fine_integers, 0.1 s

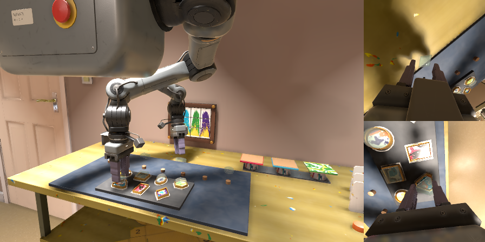R 197 71 61, -1 0 -100, -100 -1 1, 40. L 525 -26 51, -21 -19 -96, -72 -63 28, 46. Base. Camera -350 -341 387, 92 33 -20, 34 -94 2
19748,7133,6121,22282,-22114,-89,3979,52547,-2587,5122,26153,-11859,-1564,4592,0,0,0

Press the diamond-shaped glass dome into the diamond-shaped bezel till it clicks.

19762,7115,6153,22333,-22172,-58,2979,52542,-2602,5105,26153,-11863,-1559,4592,-3,18,1
